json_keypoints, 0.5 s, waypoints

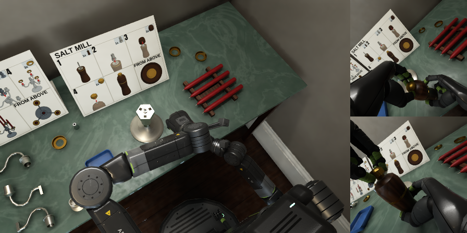R 437 -55 62, 32 88 -34, 94 -34 0, 38, tips 15 21 124, 23 72 125, 6 74 125, -10 43 56, -22 42 51. L 437 -52 175, 0 0 -100, -100 9 0, 17, tips 14 -30 124, 24 -63 126, 7 -61 125, -10 -42 57, -22 -41 52. Base. Camera 170 187 1055, 33 -25 -91, -50 -86 6
{"right": {"points": [398.2, -161.0, 102.4, 409.7, -45.0, 61.7, 463.9, -64.8, 61.7], "thumb": [15.3, 20.5, 124.2], "index": [23.3, 72.5, 125.2], "middle": [6.2, 74.0, 125.4], "ring": [-10.3, 43.0, 56.1], "little": [-22.2, 42.1, 51.0]}, "left": {"points": [436.9, -51.9, 295.5, 418.6, -50.7, 175.5, 455.1, -54.1, 175.5], "thumb": [13.6, -30.5, 123.7], "index": [24.2, -63.1, 125.6], "middle": [6.8, -61.1, 124.8], "ring": [-9.6, -41.6, 56.9], "little": [-21.7, -41.3, 51.7]}, "base": [0.0, 0.0, 0.000]}

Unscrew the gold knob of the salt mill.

{"right": {"points": [397.6, -161.5, 102.1, 416.0, -48.0, 61.6, 456.6, -62.8, 61.6], "thumb": [18.8, 55.4, 112.2], "index": [21.5, 53.3, 119.5], "middle": [5.1, 57.3, 119.8], "ring": [-10.6, 42.5, 55.6], "little": [-21.8, 42.1, 51.1]}, "left": {"points": [436.6, -55.4, 295.8, 431.3, -63.9, 175.7, 442.0, -44.5, 175.9], "thumb": [17.9, -53.6, 115.6], "index": [21.8, -49.9, 121.3], "middle": [6.0, -50.6, 120.3], "ring": [-10.6, -42.5, 56.0], "little": [-21.4, -41.3, 51.6]}}
